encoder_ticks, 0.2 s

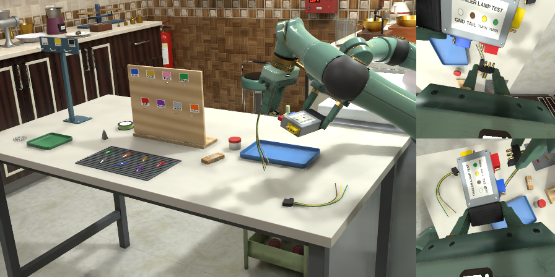R joints 130 -4 -83 88 -118 79 -13, 519 201 166, 34 50 -80, 94 -12 32, 64. L joints -23 134 64 94 141 -106 70, 608 286 206, 28 6 -96, 8 99 8, 32. Torso joints 118. Camera -107 1434 606, 60 -73 -34, -78 -62 -5
3526,1998,1101,3044,708,2951,1898,64,1789,3573,2778,3113,3651,844,2847,32,118

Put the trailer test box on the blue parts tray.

3525,2000,1103,3047,707,2950,1900,54,1799,3566,2772,3143,3650,850,2864,23,118
